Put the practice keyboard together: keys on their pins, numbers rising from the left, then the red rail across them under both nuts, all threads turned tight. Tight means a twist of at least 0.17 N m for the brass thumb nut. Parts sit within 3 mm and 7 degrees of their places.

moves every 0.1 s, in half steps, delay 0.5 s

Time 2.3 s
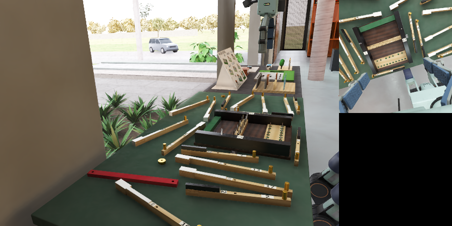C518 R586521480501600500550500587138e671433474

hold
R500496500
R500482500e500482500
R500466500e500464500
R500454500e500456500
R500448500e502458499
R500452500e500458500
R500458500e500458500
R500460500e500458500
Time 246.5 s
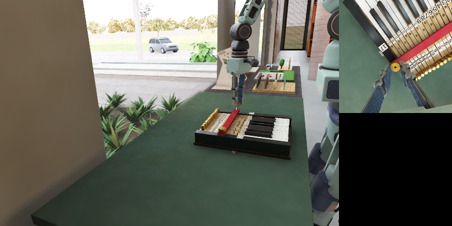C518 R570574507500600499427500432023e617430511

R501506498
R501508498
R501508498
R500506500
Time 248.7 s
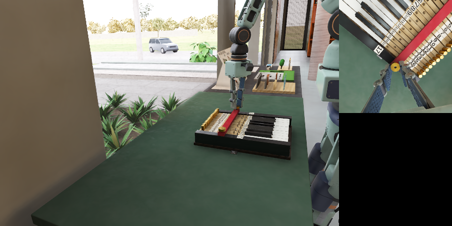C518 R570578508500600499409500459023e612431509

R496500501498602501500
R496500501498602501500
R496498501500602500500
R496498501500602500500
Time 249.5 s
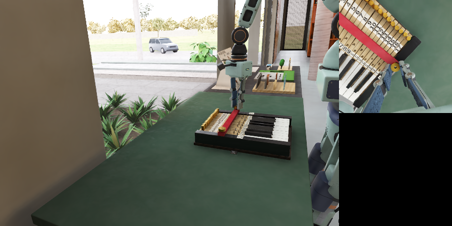C518 R570578508501600499468501595023e604428494

R497498503501602502500
R499498502501604502500
R499498502500604500500
R499498502500602500500
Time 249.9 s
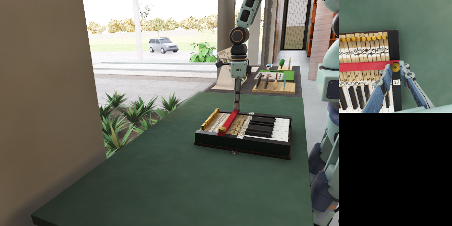C518 R570578508501600499544500590023e600428488

R499498502500602500500
R499498502500598500500
R499498502500574500500
R499498502500548500500
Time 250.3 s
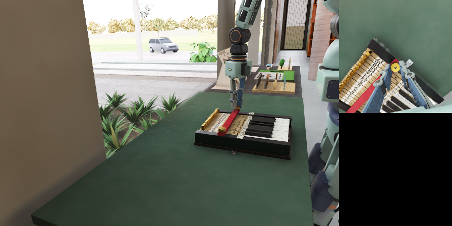C518 R570578508500600499595500532023e597429482

R499498502500536500500
R499498502500534500500
R499498502500534500500
R499498502500538500500
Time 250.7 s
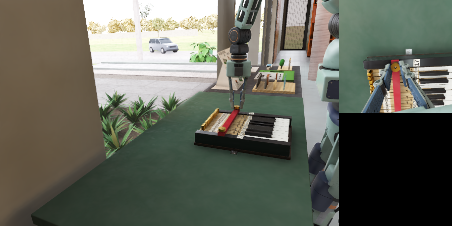C518 R570578508500600499594500466023e594429478

R499498502500562500500
R499498502500588500500
R499498502500600500500
R499498502500596500500
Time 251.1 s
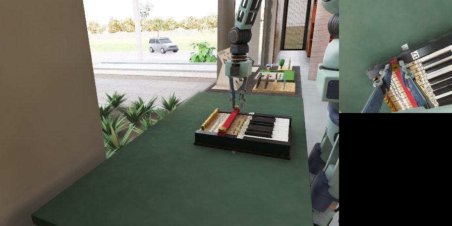C518 R570578508500600499578500438023e593430475

R499498502500560500500
hold
hold
hold
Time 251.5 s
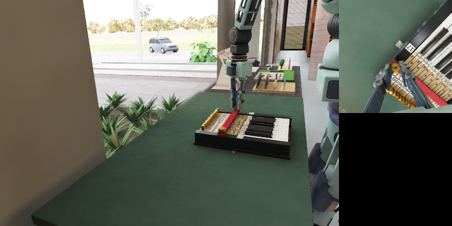C518 R570578508500600500532500405023e589432468

R500500500500500500500
hold
hold
hold
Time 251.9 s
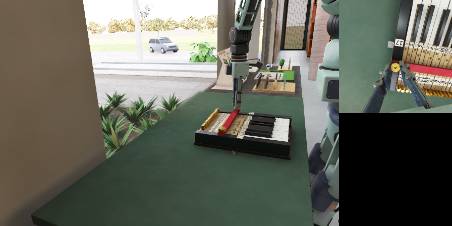C518 R570578508500600500496500400023e588433465

R501500502500494500510
R499498502500484500500
R500498500500450500500
R499500498500412500500
R500500500500394500500
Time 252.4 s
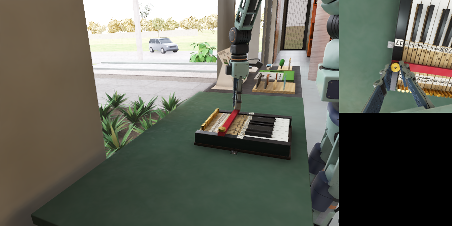C518 R570578508500600500496500400023e588433465

R501500502500392500500
R502500499502394499500
R500500500502392499500
R500500500500392500500
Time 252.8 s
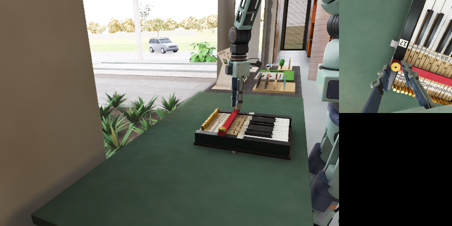C518 R570578508500600500523500403033e589432467

R498500501500392500500
R500498500500394500500
R500498500502392499500
R500500500502392499500
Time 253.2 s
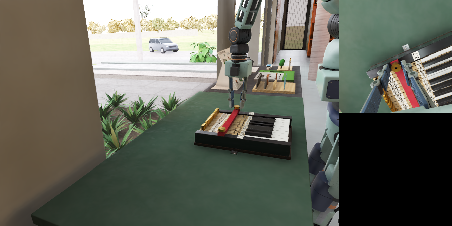C518 R570578508500600500591500459033e594429476

R500502500500394500500
R500500500500394500500
R500500500500392500500
R500500500502392499500
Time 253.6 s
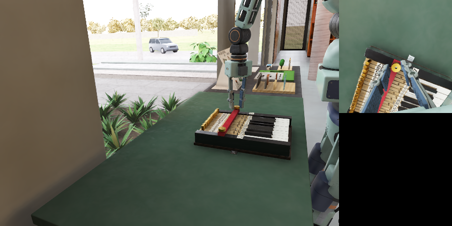C518 R570578508500600500592500539033e598428483

R500500500502394499500
R500500500500394500500
R500500500500394500500
R500500500502394499500
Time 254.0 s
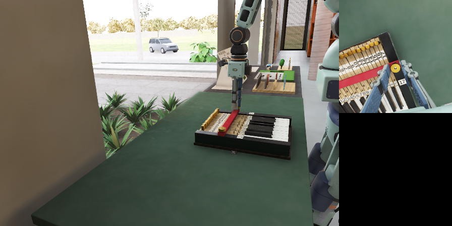C518 R570578508500600500544500590033e601428488

R502500499502392499500
R502500499500394500500
R500500500500394500500
R498500501502394499500
